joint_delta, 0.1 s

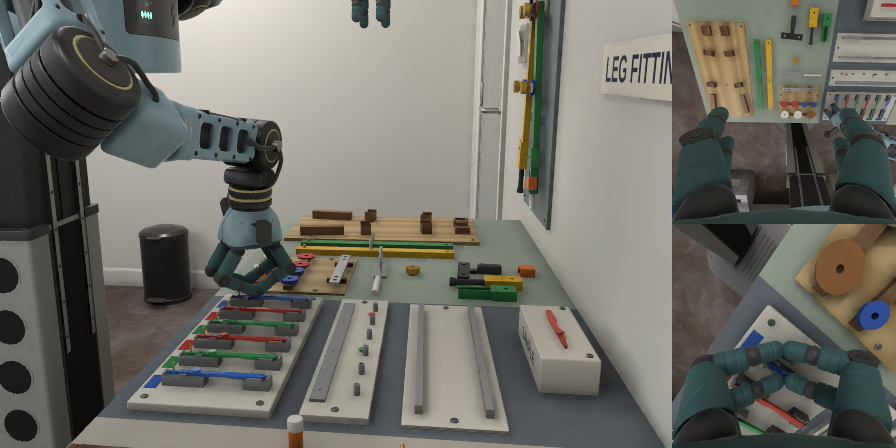R joints 36 43 -85 118 45 -77 36, 276 -105 10, -6 7 -100, 77 64 0, 0, tips 19 -7 108, 19 6 109, -19 8 109, -19 -8 109. L joints 114 39 -92 102 -68 99 -25, 434 126 409, 0 0 -100, 0 -100 0, 112, tips 19 66 131, 19 -66 131, -19 -66 131, -19 66 131. Torso joints 799. Base. Camera 515 -957 316, -13 97 -23, 99 13 -1

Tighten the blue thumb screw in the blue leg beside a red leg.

R480497519498484500627502t500497501i500504500m500502500r500498500 L499500500500499499500500 B500500500
